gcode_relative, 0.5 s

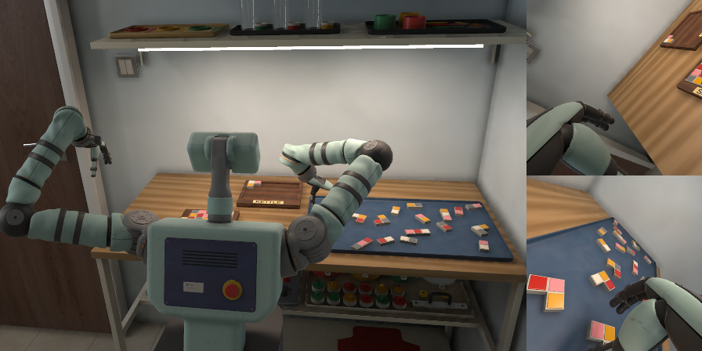R 495 -254 909, 1 -2 -100, -6 -100 2, 56, tips 13 5 105, 18 73 106, 3 74 105. L 334 420 1092, 0 -1 -100, -100 0 0, 81, tips 13 10 103, 18 -89 104, 3 -90 105. Base. Camera -880 -293 1643, 90 16 -41, 16 -99 -3

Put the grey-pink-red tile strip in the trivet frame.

T1 G91 G1 X-100.1 Y-96.1 Z-11.1 A0.9 B-0.2 C-29.6 S56.1
T2 G91 G1 X-0.2 Y-0.7 Z0.4
